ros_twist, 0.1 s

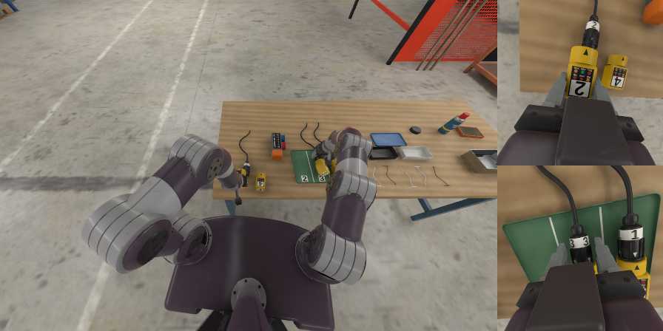R 615 -348 878, 22 3 -97, 13 -99 0, 55. L 374 88 945, 46 -4 -89, 3 -100 6, 49. Camera 12 5 1691, 52 6 -85, 10 -99 0

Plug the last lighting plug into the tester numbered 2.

right_twist: {linear: {x: -0.027, y: 0.005, z: 0.141}, angular: {x: 0.00, y: 0.00, z: 0.00}}
right_gripper: {position: 0.055}
left_twist: {linear: {x: -0.038, y: 0.064, z: 0.064}, angular: {x: -0.57, y: 0.03, z: -0.02}}
left_gripper: {position: 0.040}
